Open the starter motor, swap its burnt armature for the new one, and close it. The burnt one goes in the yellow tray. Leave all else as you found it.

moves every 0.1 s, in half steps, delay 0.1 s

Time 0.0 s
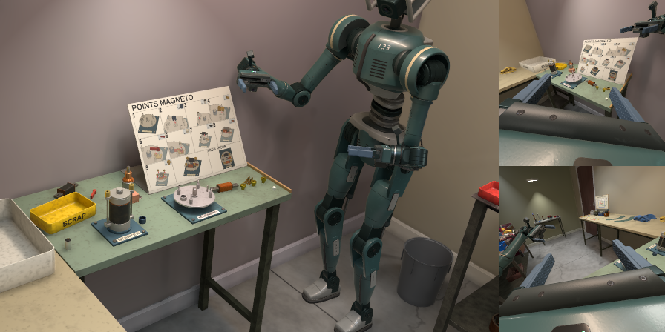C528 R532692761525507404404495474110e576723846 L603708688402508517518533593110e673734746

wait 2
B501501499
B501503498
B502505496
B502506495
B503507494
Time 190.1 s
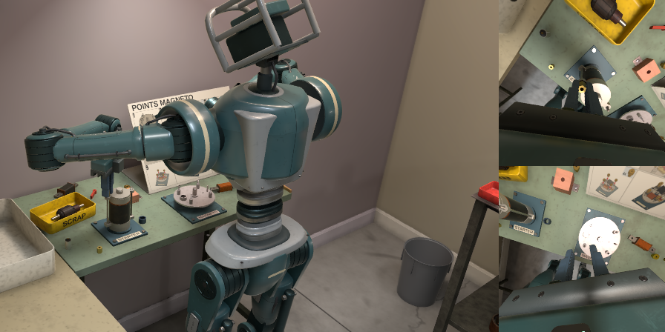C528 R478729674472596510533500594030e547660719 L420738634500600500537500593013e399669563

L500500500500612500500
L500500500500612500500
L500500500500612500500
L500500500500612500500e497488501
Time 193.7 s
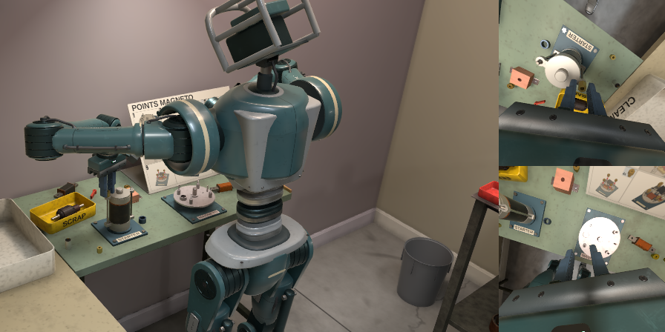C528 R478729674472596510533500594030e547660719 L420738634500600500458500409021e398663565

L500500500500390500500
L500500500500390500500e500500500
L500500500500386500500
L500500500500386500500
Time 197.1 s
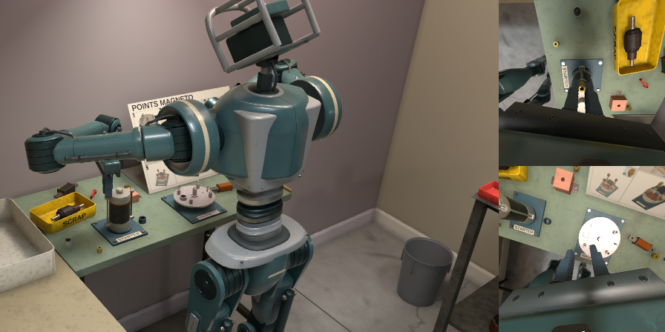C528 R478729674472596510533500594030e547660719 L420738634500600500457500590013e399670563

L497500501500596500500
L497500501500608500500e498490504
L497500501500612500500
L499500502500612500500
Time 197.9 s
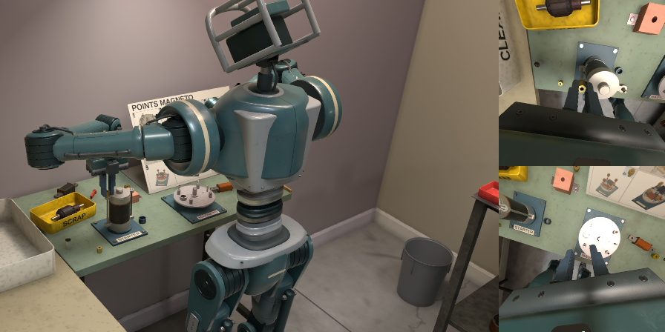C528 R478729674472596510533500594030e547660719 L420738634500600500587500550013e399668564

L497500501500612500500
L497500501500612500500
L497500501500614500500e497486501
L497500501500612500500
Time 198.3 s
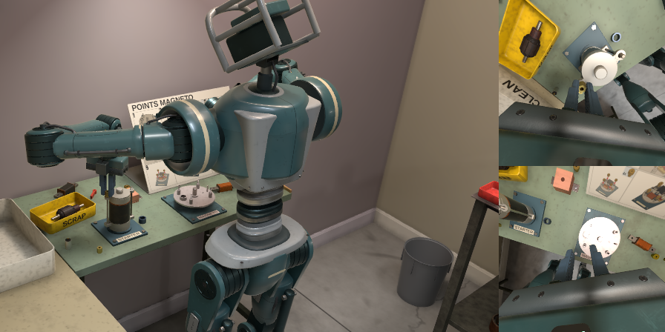C528 R478729674472596510533500594030e547660719 L420738634500600499595500468013e399667564

L497500501500612500500
L497500501500610500500
L497500501500612500500
L497500501500614500500
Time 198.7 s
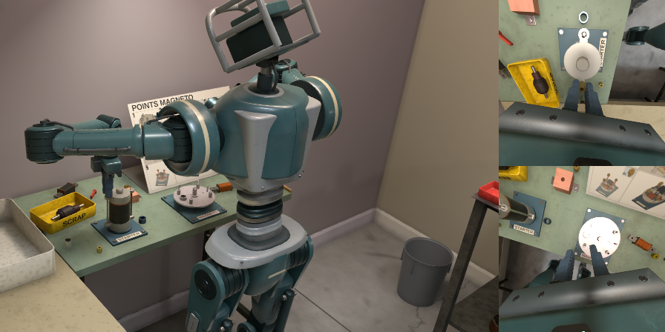C528 R478729674472596510533500594030e547660719 L420738634500600500541500409013e398665565

L497500501500612500500e498486504
L497500501500612500500
L497500501500612500500
L497500501500602500500
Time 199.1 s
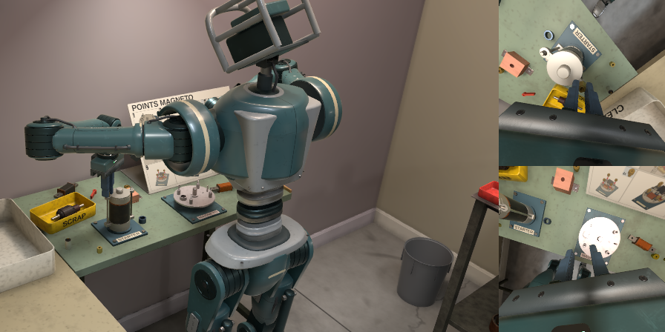C528 R478729674472596510533500594030e547660719 L420738634500600500459500409013e398663565

L497500501500586500500
L497500501500558500500
L497500501500526500500
hold
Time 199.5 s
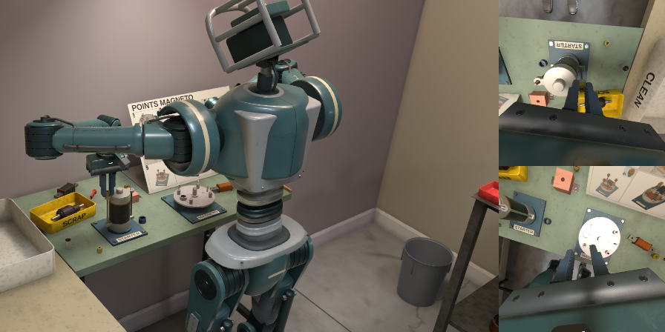C528 R478729674472596510533500594030e547660719 L420738634500600500413500450013e398663565

hold
L497500501500498500510
hold
hold
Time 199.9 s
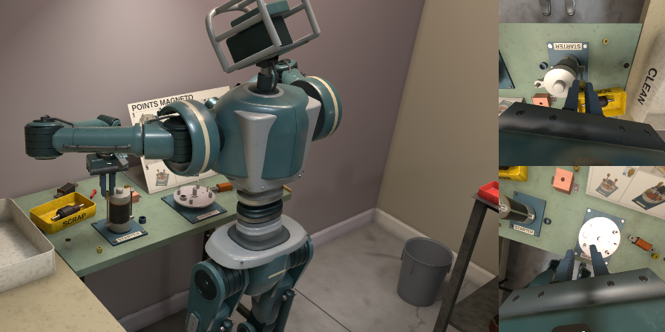C528 R478729674472596510533500594030e547660719 L420738634500600500412500453016e398663565

hold
hold
hold
L500488500
L500474500
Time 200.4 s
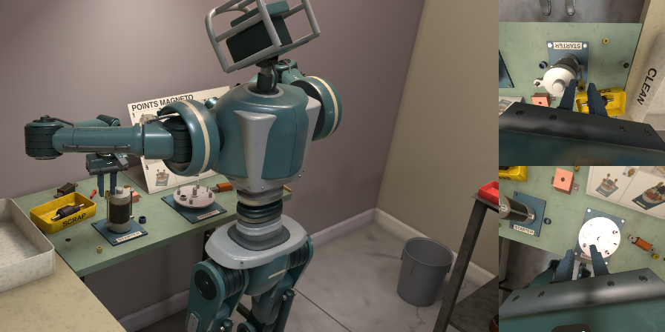C528 R478729674472596510533500594030e547660719 L419738634500600500412500452023e398663565

L500456496
L501448489500498500500
L500462480500496500500
L501490470500494500500
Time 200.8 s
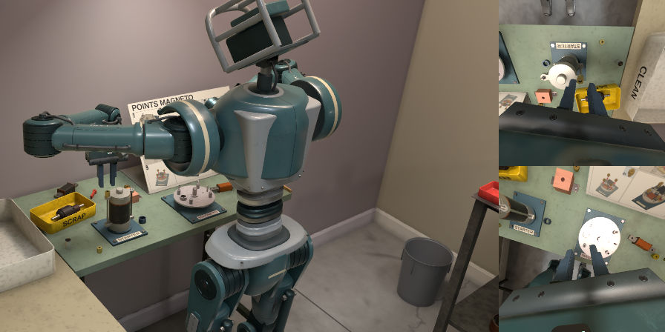C528 R478729674472596510533500594030e547660719 L419729633500600500413500451023e398660563

L500528458498490499500
L499558449498488499500
L498576446500488500500e510516460
L499584445500488500500
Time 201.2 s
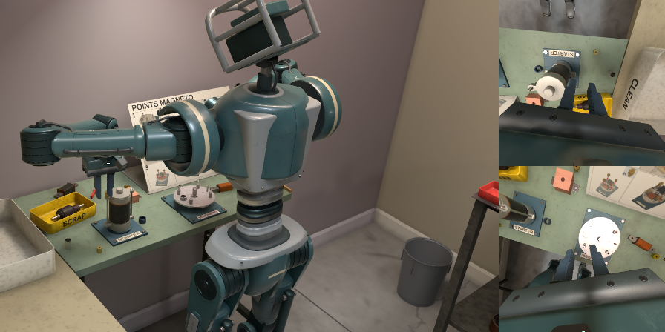C528 R478729674472596510533500594030e547660719 L419736623500600500416500445023e400661555

L498586446500488500500
L499586449500490500500
L499584460500492500500
L498576475500494500500
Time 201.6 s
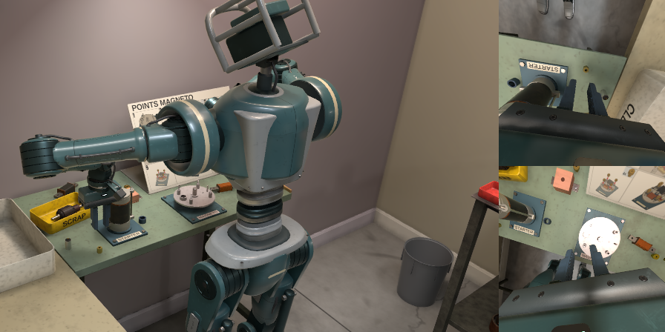C528 R478729674472596510533500594030e547660719 L419755612500600499421500438023e402666548

L500554491
L502532496
L500514500
hold
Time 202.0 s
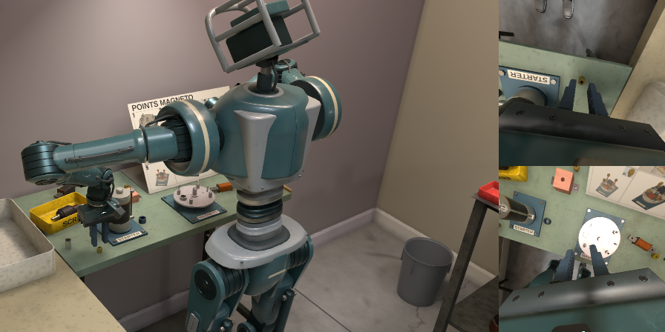C528 R478729674472596510533500594030e547660719 L419766609500600500422500437023e402670549

hold
L500500500
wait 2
L500508500
L500516500
L500520500
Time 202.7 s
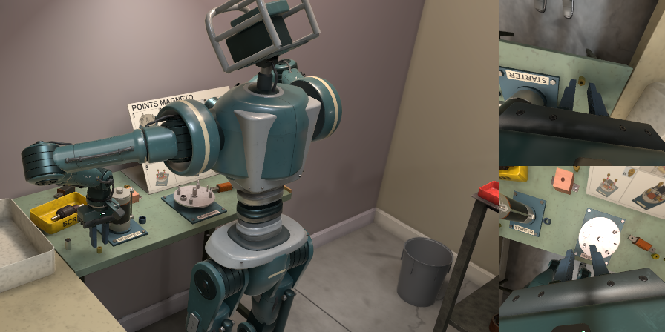C528 R478729674472596510533500594030e547660719 L419766609500600500422500437023e402670549

L499522502
L500522500
L502516501
L500508500
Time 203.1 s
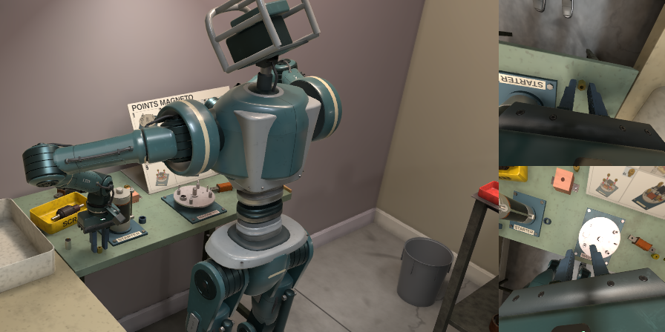C528 R478729674472596510533500594030e547660719 L419771609500600499422500437023e402673551

hold
hold
L500500500
L500500500500500500478
hold
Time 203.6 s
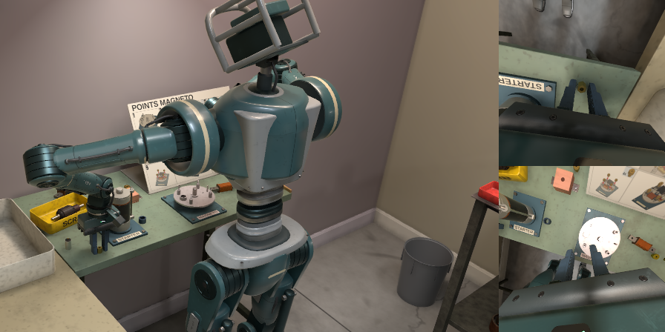C528 R478729674472596510533500594030e547660719 L419772609500600500422500437023e402673552

hold
hold
hold
hold
L500488500
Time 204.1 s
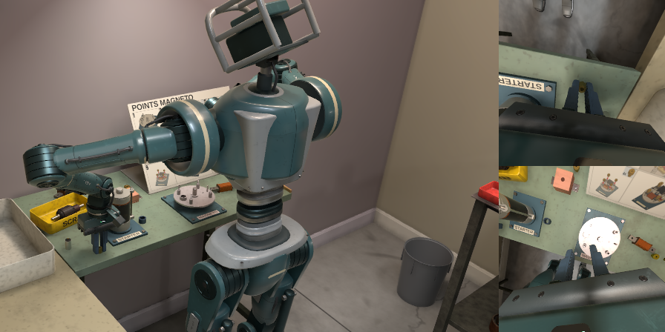C528 R478729674472596510533500594030e547660719 L419772609500600500422500437013e402673552

L500470500
L501442503500498500500e499470478
L502420505500494500500e501464474
L503406508500482500500e504466473
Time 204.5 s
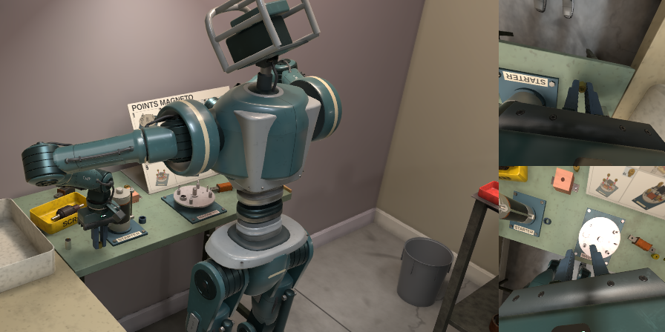C528 R478729674472596510533500594030e547660719 L419766610500600500423500437013e402670549

L505406513500472500500e504474482
L508422517500468500500e500478496
L509442519498464499500e497488507
L510460520498462499500e494494508
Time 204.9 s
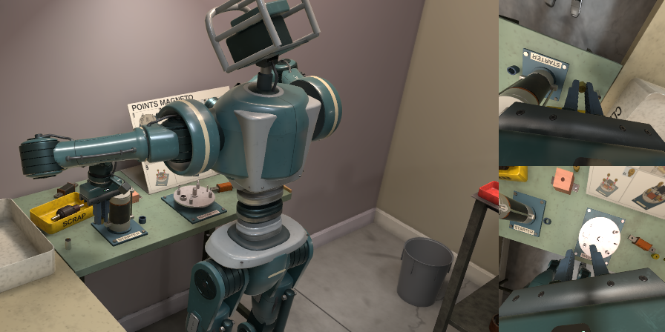C528 R478729674472596510533500594030e547660719 L420746612500600500435500424013e402664545

L510470520500462500500e494496513
L508476521500462500500e493496515
L509484519500464500500e493496519
L509488519500464500500
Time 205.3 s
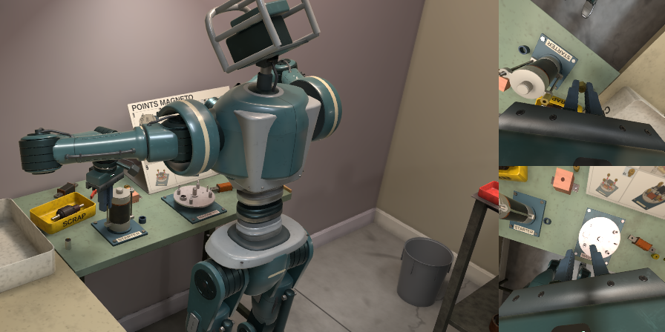C528 R478729674472596510533500594030e547660719 L422739617500600500460500408013e401663548

L509490519500462500500
L508492521500462500500
L508494521500464500500
L509494519500462500500
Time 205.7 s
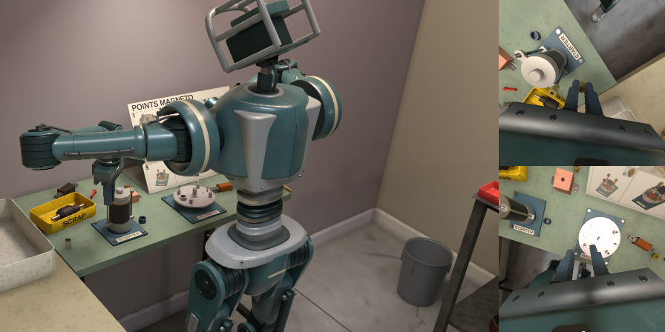C528 R478729674472596510533500594030e547660719 L424737621500600500487500401013e400663553

L509494519500462500500
L509492519502462501500
L509492519502462501500
L510494520501462498500
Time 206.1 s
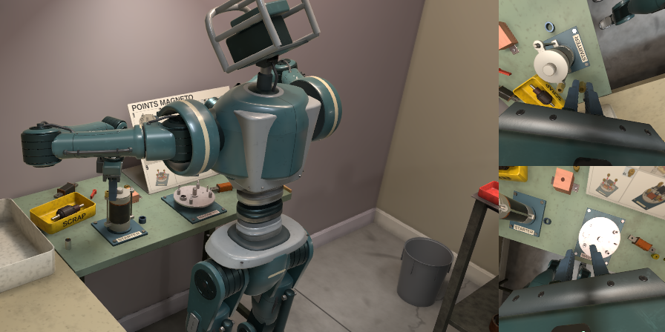C528 R478729674472596510533500594030e547660719 L426735625500600500515500401013e399663558

L510494520501462498500
L509494519500462500500
L509494519500464500500
L509492519500464500500
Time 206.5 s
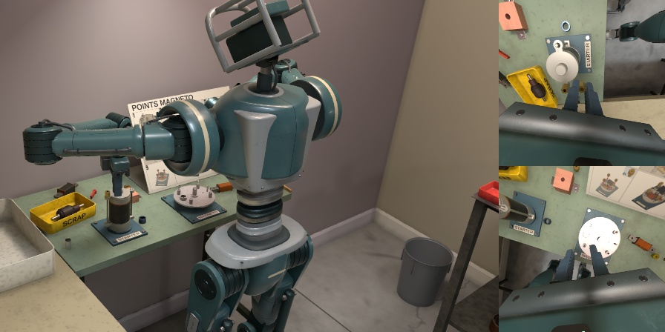C528 R478729674472596510533500594030e547660719 L428734630500600500543500410013e399664562

L509492519500462500500e499496526
L509494519500462500500e498496523
L509494519500462500500e498496523
L509494519500462500500e500500524
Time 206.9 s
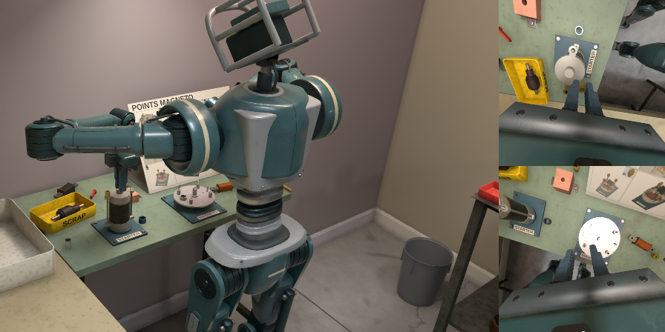C528 R478729674472596510533500594030e547660719 L430732634500600500566500425013e398664567

L508492521500462500500
L509492519500462500500
L509492519500462500500
L508492521500462500500
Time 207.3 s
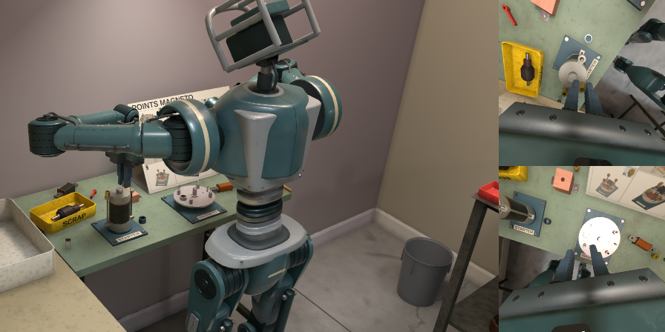C528 R478729674472596510533500594030e547660719 L432731638500600500585500447013e398664572

L509494519500464500500
L509494519500464500500
L509494519500462500500
L509502519500464500500
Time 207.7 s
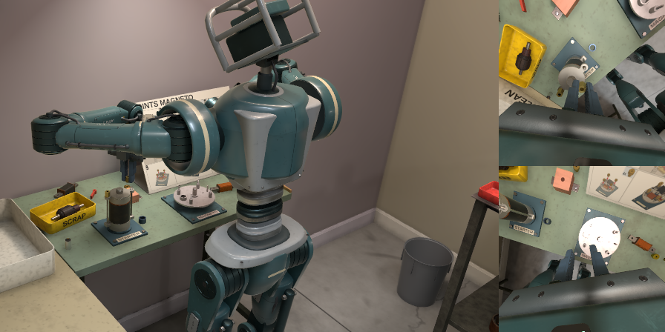C528 R478729674472596510533500594030e547660719 L433729643500600500596500473013e399665577

L508512517500468500500
L504520511500478500500
L502524505502490501500
L501516503
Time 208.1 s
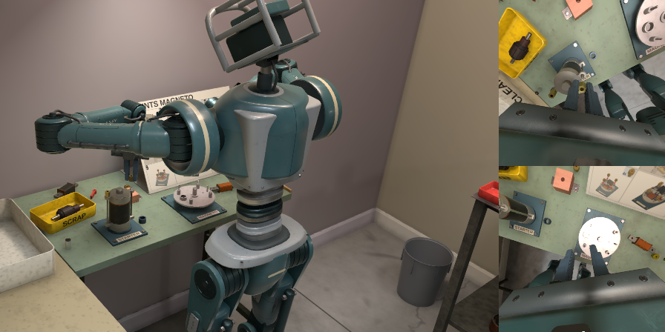C528 R478729674472596510533500594030e547660719 L435731646500600499600500496013e399667581

L500506500500500500500
hold
L500500500
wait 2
L501506503
